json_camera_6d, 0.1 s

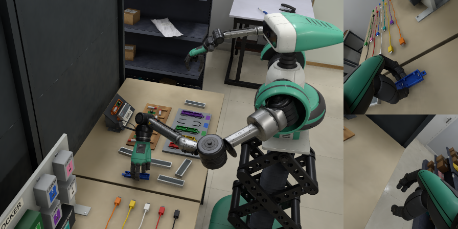R 121 -248 2087, -5 82 57, -97 -18 16, 40, tips 15 20 125, 24 75 126, 7 75 125, -10 41 66, -21 39 60. L -140 237 1546, -6 84 54, 8 -54 84, 21, tips 15 -27 124, 24 -63 126, 7 -64 125, -9 -41 58, -21 -40 53. Base. Camera 1946, 6 -82 -57
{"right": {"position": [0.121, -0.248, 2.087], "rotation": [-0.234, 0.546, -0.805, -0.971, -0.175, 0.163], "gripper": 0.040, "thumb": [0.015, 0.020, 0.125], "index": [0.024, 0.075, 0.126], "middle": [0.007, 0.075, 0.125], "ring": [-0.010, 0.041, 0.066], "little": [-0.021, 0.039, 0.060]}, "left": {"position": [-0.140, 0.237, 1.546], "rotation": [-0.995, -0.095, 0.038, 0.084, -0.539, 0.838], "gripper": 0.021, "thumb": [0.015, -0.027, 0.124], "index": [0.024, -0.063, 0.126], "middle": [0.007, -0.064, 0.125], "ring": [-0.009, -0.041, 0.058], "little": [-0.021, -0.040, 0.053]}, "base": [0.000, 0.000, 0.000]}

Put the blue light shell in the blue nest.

{"right": {"position": [0.121, -0.248, 2.087], "rotation": [-0.231, 0.546, -0.805, -0.971, -0.175, 0.160], "gripper": 0.040, "thumb": [0.015, 0.020, 0.125], "index": [0.024, 0.074, 0.126], "middle": [0.007, 0.074, 0.126], "ring": [-0.010, 0.041, 0.066], "little": [-0.021, 0.039, 0.060]}, "left": {"position": [-0.135, 0.222, 1.544], "rotation": [-0.990, -0.119, 0.074, 0.127, -0.534, 0.836], "gripper": 0.007, "thumb": [0.017, -0.039, 0.121], "index": [0.023, -0.056, 0.124], "middle": [0.006, -0.059, 0.123], "ring": [-0.010, -0.042, 0.056], "little": [-0.021, -0.041, 0.051]}, "base": [0.000, 0.000, 0.000]}
